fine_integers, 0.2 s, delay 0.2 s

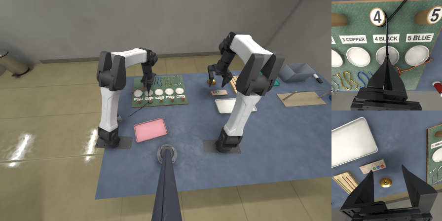R 401 -292 110, -5 4 -100, 0 100 4, 75. L 415 143 20, -1 0 -100, 11 99 0, 2. Camera -93 3 620, 51 2 -86, 4 -100 0
40070,-29183,11021,-23,-30959,-572,7500,41538,14325,2029,-1716,-31233,50,220

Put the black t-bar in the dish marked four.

40069,-29174,11016,-19,-30958,-572,7500,41672,14275,1655,-1714,-31220,44,1720
